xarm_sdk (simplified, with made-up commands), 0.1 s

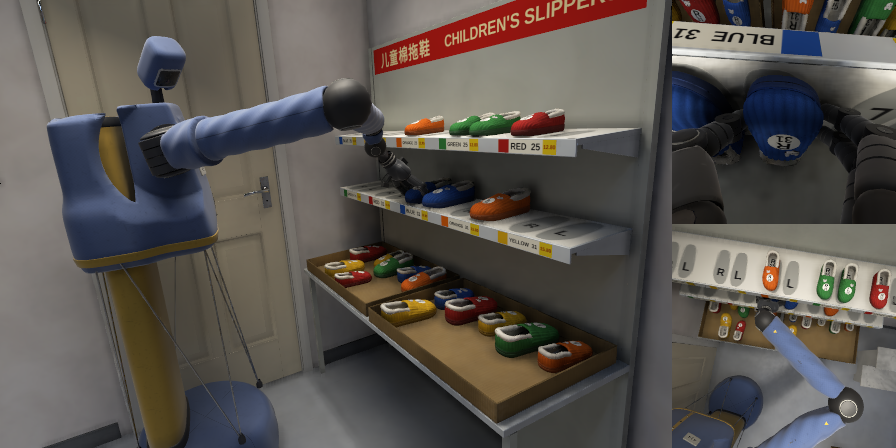R 918 -166 411, 66 9 -75, -13 99 0, 84, tips 0 -53 177, 15 52 178, -15 53 178. Base. Camera 171 -1548 729, 27 93 -26, 95 -31 -9
arm.set_servo_cartesian([917.8, -165.6, 411.4, 179.7, 41.6, -172.6])
arm.set_gripper_position(466)
arm.move_thumb(0.0, -53.4, 176.6)
arm.move_index(15.2, 52.3, 178.3)
arm.move_middle(-15.2, 53.0, 178.0)
base.move(0.0, 0.0, 0.0)

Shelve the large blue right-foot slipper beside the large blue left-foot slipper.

arm.set_servo_cartesian([918.3, -166.1, 410.5, 179.8, 41.5, -172.6])
arm.set_gripper_position(487)
arm.move_thumb(0.0, -55.3, 176.8)
arm.move_index(15.2, 53.7, 178.1)
arm.move_middle(-15.2, 54.6, 177.9)
